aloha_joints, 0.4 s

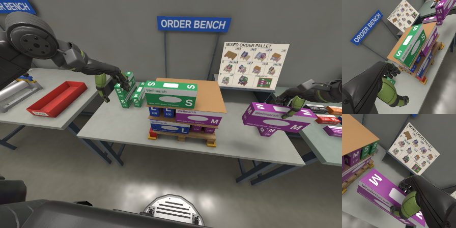R joints 108 78 -99 103 78 -65 29, 500 -404 314, 0 -1 -100, 100 -1 0, 46, tips 17 15 124, 20 77 125, 4 76 125, -13 76 122, -28 74 109. L joints 103 73 -73 120 95 -78 21, 415 256 399, 0 0 -100, -87 48 0, 68, tips 15 -6 124, 21 -88 125, 4 -88 125, -13 -88 122, -27 -90 109. Torso joints 407. Base. Camera 101 10 656, 68 9 -73, 14 -99 0
[1.794, 1.277, -1.278, 2.093, 1.665, -1.362, 0.364, 0.71, 0.015, -0.006, 0.124, 0.021, -0.088, 0.125, 0.004, -0.088, 0.125, -0.013, -0.088, 0.122, -0.027, -0.090, 0.109, 1.886, 1.354, -1.727, 1.805, 1.364, -1.129, 0.511, 0.48, 0.017, 0.015, 0.124, 0.020, 0.077, 0.125, 0.004, 0.076, 0.125, -0.013, 0.076, 0.122, -0.028, 0.074, 0.109, 0.407, 0.000, 0.000, 0.000]

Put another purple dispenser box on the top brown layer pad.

[1.651, 1.543, -1.300, 1.983, 1.888, -1.266, -0.264, 0.71, 0.015, -0.006, 0.124, 0.021, -0.088, 0.125, 0.004, -0.089, 0.125, -0.013, -0.089, 0.122, -0.027, -0.091, 0.109, 1.982, 1.083, -1.696, 1.570, 1.443, -1.245, 0.521, 0.33, 0.015, 0.050, 0.115, 0.020, 0.058, 0.121, 0.004, 0.067, 0.123, -0.012, 0.071, 0.121, -0.027, 0.073, 0.109, 0.407, 0.000, 0.000, 0.000]
